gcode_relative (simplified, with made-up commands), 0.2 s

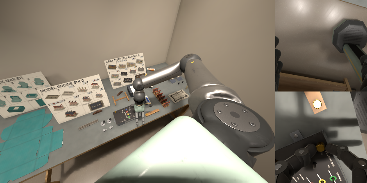R 409 -261 56, 0 -2 -100, -87 49 -1, 14, tips 0 -17 144, 23 90 139, 0 15 146, -23 90 139. L 317 483 384, 0 0 -100, 0 -100 0, 126, tips 0 76 145, 23 -74 147, 0 -74 147, -23 -74 147. Base. Head -34 49. Camera 118 -44 740, 54 -37 -75, -57 -82 0

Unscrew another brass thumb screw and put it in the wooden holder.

T1 G91 G1 X0.3 Y0.0 Z0.2 A0.5 B-0.1 C-18.4 S13.1
T1 M100 (middle) 0.0 -1.5 0.0
